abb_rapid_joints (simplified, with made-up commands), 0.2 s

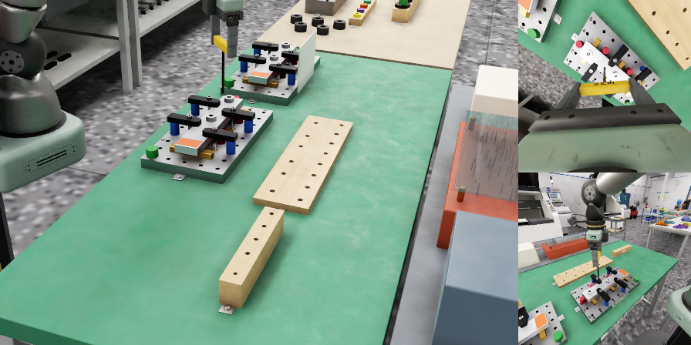R joints 46 12 11 108 -3 60 -9, 396 -267 1043, -1 1 -100, -43 -90 0, 86. Torso joints 500. Base. Camera -693 -1235 1547, 68 53 -50, 63 -78 3
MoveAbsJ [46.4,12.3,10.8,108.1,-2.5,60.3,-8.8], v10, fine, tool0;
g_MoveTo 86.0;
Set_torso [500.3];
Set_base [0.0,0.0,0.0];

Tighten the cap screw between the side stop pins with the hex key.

MoveAbsJ [48.8,13.3,12.1,106.8,-3.3,60.6,-26.6], v80, fine, tool0;
g_MoveTo 76.0;
Set_base [-0.2,0.0,0.0];
